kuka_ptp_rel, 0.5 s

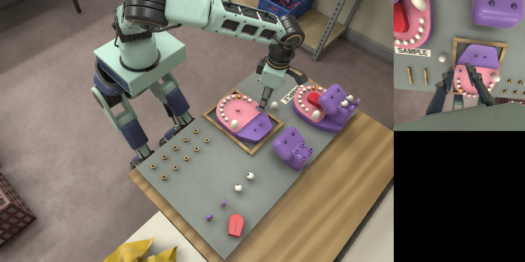R joints 29 46 71 103 -47 67 36, 474 166 93, -1 0 -100, 36 -93 0, 38. Torso joints 309. Base. Camera 741 -418 865, -38 38 -85, 70 71 0

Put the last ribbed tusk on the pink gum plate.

PTP_REL {A1 -6.60, A2 9.75, A3 4.60, A4 -5.23, A5 -9.28, A6 6.36, A7 -40.29}
